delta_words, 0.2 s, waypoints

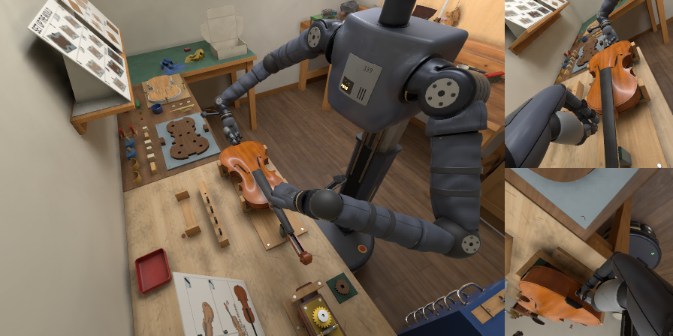R -125 729 846, 41 0 -91, 0 100 0, 0, tips 15 41 125, 17 53 126, 6 43 74, -10 40 66, -21 39 59. L 64 629 424, -9 98 19, 69 20 -70, 0, tips 15 -42 124, 24 -50 125, 6 -50 125, -10 -41 60, -22 -40 55. Base. Camera 1610, -4 73 68, 100 6 0

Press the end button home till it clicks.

R right 1 near 1t500506499i500495499m500500495r500500496l500500498 L right 0 tipaway 0t500498499i499502500m500502500r500500500l500500500 B500500499
